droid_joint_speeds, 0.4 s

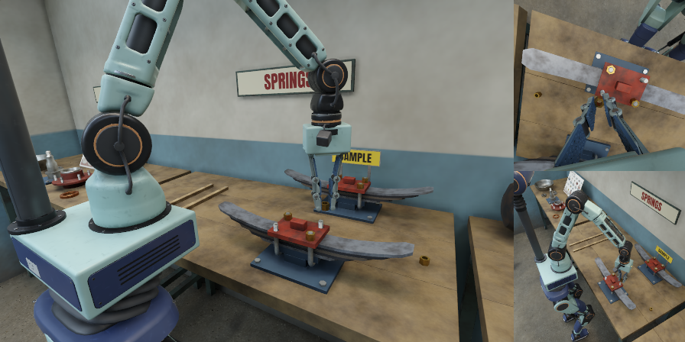R joints 27 21 -17 117 9 43 -82, 346 -276 166, 0 0 -100, -53 85 0, 18. Torso joints 380. Base. Camera -233 -484 431, 79 54 -29, 55 -83 -6

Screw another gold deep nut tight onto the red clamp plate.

[0.20, -0.32, 0.35, 0.42, -0.23, -0.14, -1.50, 1.00, 0.000, 0.000, 0.000, 0.000]
